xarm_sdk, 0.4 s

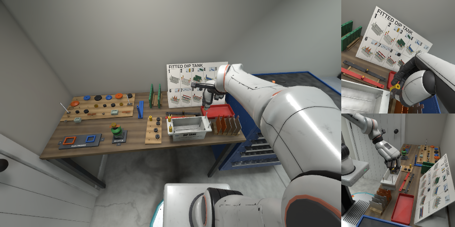R 530 -34 203, 0 2 -100, 99 -17 -1, 6, tips 22 51 176, 34 78 178, 9 79 178, -14 60 80, -31 60 72. Base. Camera 19 157 710, 66 0 -75, 1 -100 0
arm.set_servo_cartesian([530.3, -34.4, 202.8, -179.7, -0.9, 80.2])
arm.set_gripper_position(35)
arm.move_thumb(21.7, 51.4, 175.8)
arm.move_index(33.7, 77.8, 177.6)
arm.move_middle(8.5, 78.6, 177.9)
arm.move_ring(-14.4, 60.2, 79.5)
arm.move_little(-31.3, 59.7, 72.1)
base.move(0.0, 0.0, 0.0)

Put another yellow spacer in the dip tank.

arm.set_servo_cartesian([533.3, -49.5, 198.1, -180.0, -0.4, 80.6])
arm.set_gripper_position(0)
arm.move_thumb(22.8, 66.6, 170.8)
arm.move_index(32.0, 70.6, 174.8)
arm.move_middle(8.2, 70.6, 174.1)
arm.move_ring(-14.7, 60.6, 79.4)
arm.move_little(-30.5, 59.3, 72.4)
base.move(0.0, -0.1, 0.0)
